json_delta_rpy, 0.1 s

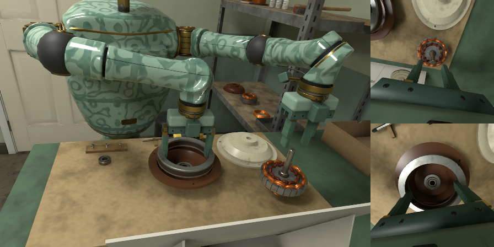R 519 67 82, 0 -1 -100, 24 97 -1, 103. L 661 286 166, -1 1 -100, 21 98 1, 46. Base. Camera 997 -196 471, -77 41 -48, 42 90 9

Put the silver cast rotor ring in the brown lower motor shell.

{"right": {"grip": 1.00}}
